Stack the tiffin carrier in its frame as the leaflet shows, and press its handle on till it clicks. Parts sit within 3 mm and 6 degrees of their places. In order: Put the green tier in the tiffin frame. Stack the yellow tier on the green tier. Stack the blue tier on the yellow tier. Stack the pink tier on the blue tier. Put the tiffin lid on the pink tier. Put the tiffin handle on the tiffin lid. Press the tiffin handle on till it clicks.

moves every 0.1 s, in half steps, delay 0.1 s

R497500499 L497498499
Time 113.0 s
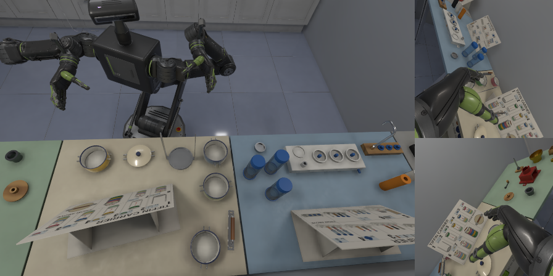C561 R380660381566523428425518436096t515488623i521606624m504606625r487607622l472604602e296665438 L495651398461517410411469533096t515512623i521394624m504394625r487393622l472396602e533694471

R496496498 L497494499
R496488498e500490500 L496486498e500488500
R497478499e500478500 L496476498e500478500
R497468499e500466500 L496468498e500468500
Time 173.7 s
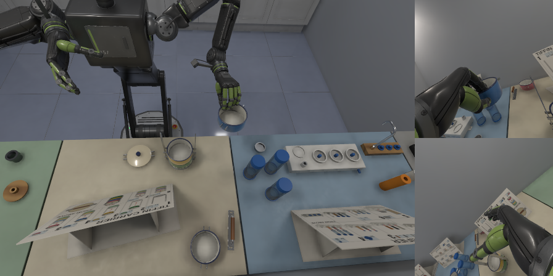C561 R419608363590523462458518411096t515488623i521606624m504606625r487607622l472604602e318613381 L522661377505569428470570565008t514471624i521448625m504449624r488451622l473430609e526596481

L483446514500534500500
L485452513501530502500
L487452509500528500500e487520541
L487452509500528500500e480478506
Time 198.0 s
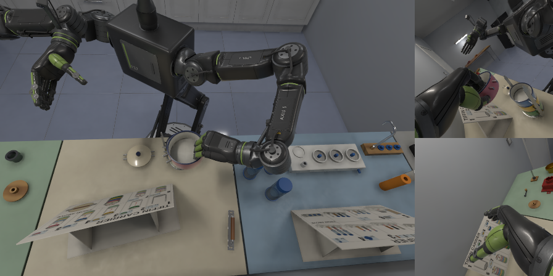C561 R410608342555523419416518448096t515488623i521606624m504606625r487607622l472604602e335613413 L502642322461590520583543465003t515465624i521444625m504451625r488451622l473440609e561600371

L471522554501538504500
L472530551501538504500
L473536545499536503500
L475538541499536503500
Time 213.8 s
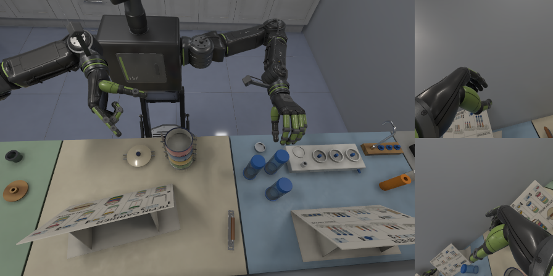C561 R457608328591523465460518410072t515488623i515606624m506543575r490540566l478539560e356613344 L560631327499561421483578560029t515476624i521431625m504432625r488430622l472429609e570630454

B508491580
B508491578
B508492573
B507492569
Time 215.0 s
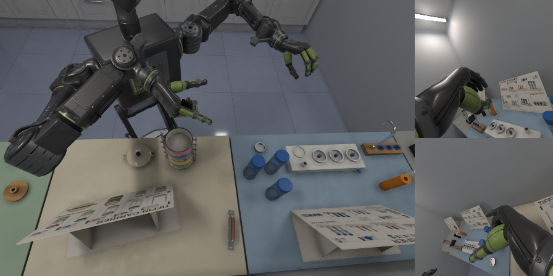C561 R502608340596523517513518403072t515488623i515606624m506543575r490540566l478539560e407613301 L589631393541561432454578543029t515476624i521431625m504432625r488430622l472429609e531630507

hold
hold
hold
hold
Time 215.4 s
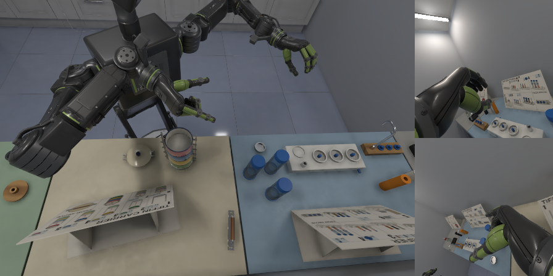C561 R503608341595523519515518403072t515488623i515606624m506543575r490540566l478539560e409613300 L590631396542561433453578542029t515476624i521431625m504432625r488430622l472429609e530630509

hold
R496502501503498501500
R497506502508496502500
R496512505512496504500
R496518508519494506500
R495524511526490506500e489516495
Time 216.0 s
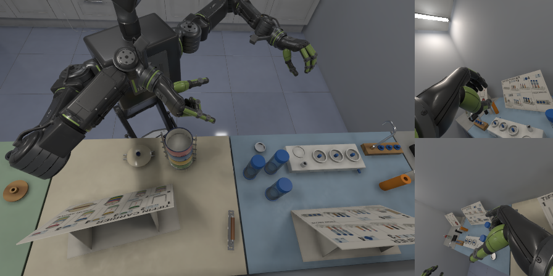C561 R503610342595523522517523404072t515488623i515606624m506543575r490540566l478539560e408615300 L589631396542561433453578542029t515476624i521431625m504432625r488430622l472429609e530630508

R494526512532488507500e484520494
R491528516537488508500e485524493
R488528521543486509500e484530491
R485524525550484509500e480534492
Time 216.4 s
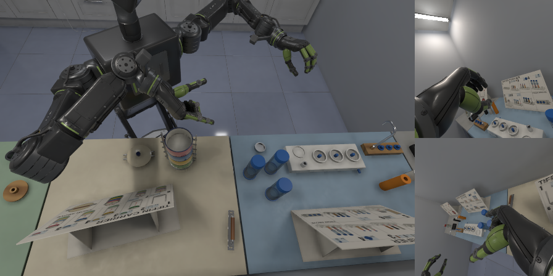C561 R502616345591522535522545414072t515488623i515606624m506543575r490540566l478539560e405619298 L589631396542561433453578542029t515476624i521431625m504432625r488430622l472429609e530631508

R483520529557484509500e475534493
R477514530563484510500e474538494
R474504533567484509500e472538495
R472496529573486508500e469542497
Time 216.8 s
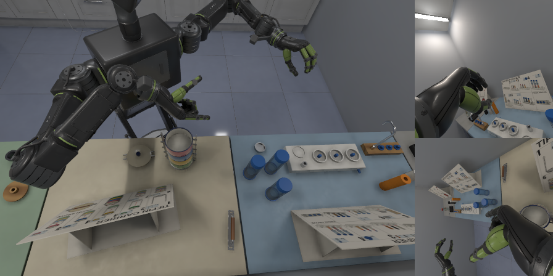C561 R499620352585511552525577442072t515488623i515606624m506543575r490540566l478539560e400627297 L590631396542561433453578542029t515476624i521431625m504432625r488430622l472429609e530630508

R471482525579488506500e464544498
R469470519587488506500e460546498
R467456508589490506500e461544503
R467446494594494506500e457544505
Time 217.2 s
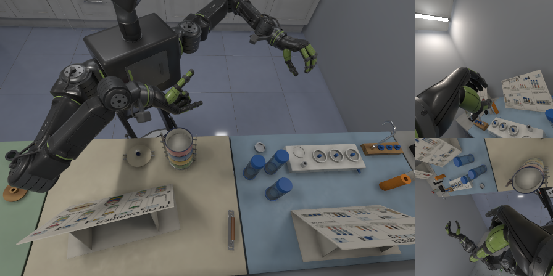C561 R493616358580482557523597497072t515488623i515606624m506543575r490540566l478539560e393635296 L590631396542561433453578542029t515476624i521431625m504432625r488430622l472429609e530630508

R467438477595496504500e454546507
R469434458597500503500e454544510
R471434440600502504500e453540513
R471436420603504504500e450536515
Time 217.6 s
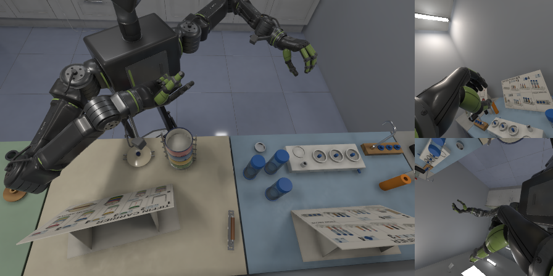C561 R486602353581452535518577561072t515488623i515606624m506543575r490540566l478539560e383644298 L589631396542561433453578542029t515476624i521431625m504432625r488430622l472429609e530631509

R473444402603508504500e449530518
R473458387601510506500e449526521
R474472377601512506500e452526521
R472490371599514507500e453520523
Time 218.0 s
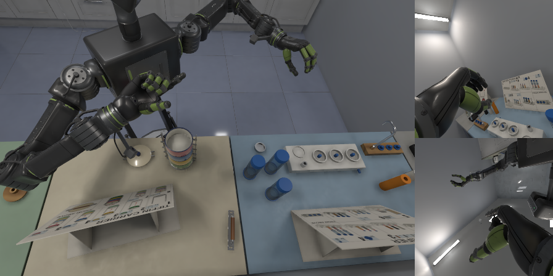C561 R481590332584446491520515597072t515488623i515606624m506543575r490540566l478539560e372650302 L589631396542561433453578542029t515476624i521431625m504432625r488430622l472429609e530630509

R471508370598514508500e451516524
R471524377593516508500
R473540387589514509500
R473552402584512510500
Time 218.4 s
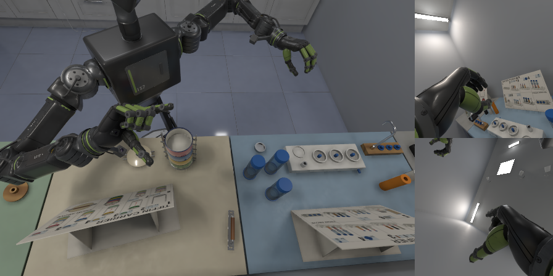C561 R476592303584474452531449580072t515488623i515606624m506543575r490540566l478539560e362653307 L589631396542561433453578542029t515476624i521431625m504432625r488430622l472429609e530630509

R475562418578510511500e468498520
R477566435574508512500e471498518
R479572452570506513500e475496517
R482570466564504512500e473492517
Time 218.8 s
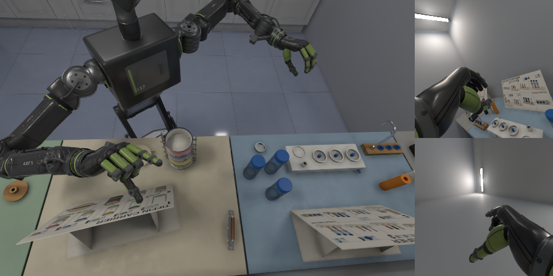C561 R471606284581515443541416536072t515488623i515606624m506543575r490540566l478539560e355652311 L589631396542561433453578542029t515476624i521431625m504432625r488430622l472429609e530630509

R482568478560502512500e480490514
R484564484554502511500
R484560491548502510500
R486552497544502511500e487492509
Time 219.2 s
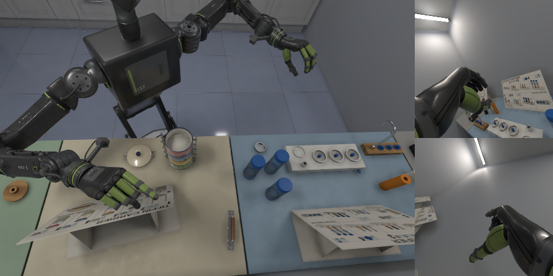C561 R468622278577545455549413497072t515488623i515606624m506543575r490540566l478539560e350651314 L589631396542561433453578542029t515476624i521431625m504432625r488430622l472429609e530630508

R487546502538502510500
R489538502532502507500
R489530502526502506500
R492524503521500505500
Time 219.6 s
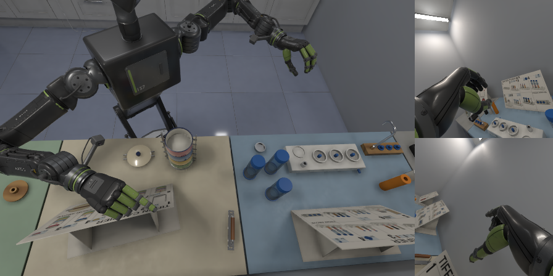C561 R465633279573561470554421472072t515488623i515606624m506543575r490540566l478539560e347649316 L589631396542561433453578542029t515476624i521431625m504432625r488430622l472429609e530630508

R492516503515500504500e495500503
R495508503e501504502
R499502503503500501500e500502500
Re502500499
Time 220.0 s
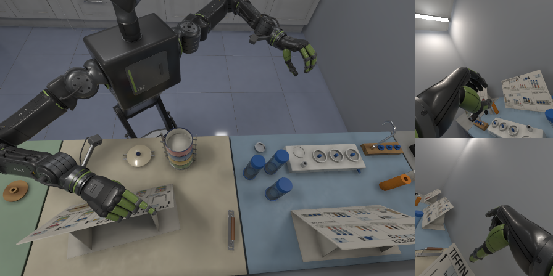C561 R464638279571566477556426463072t515488623i515606624m506543575r490540566l478539560e346648317 L589631396542561433453578542029t515476624i521431625m504432625r488430622l472429609e530630509

hold
hold
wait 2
R497498499
R497496499
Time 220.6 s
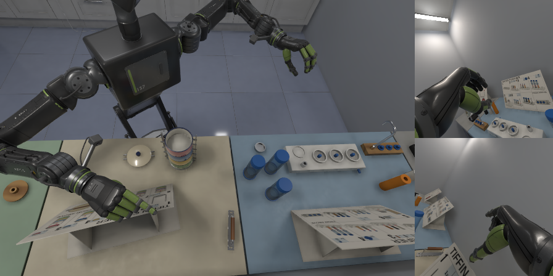C561 R464638279571566477556426462072t515488623i515606624m506543575r490540566l478539560e346648317 L589631396542561433453578542029t515476624i521431625m504432625r488430622l472429609e530630509

hold
R498498501
hold
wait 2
Re511526498
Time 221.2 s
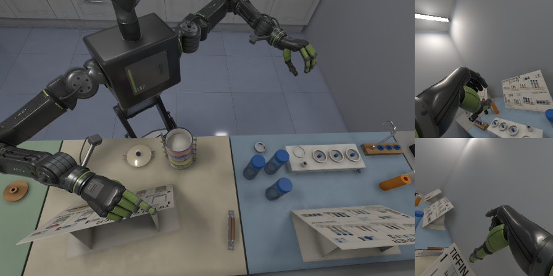C561 R464638279571566477556426462072t515488623i515606624m506543575r490540566l478539560e346648317 L589631396542561433453578542029t515476624i521431625m504432625r488430622l472429609e530630509

R499498503e521548495
Re522558497
Re529560497
R500500500e537564497
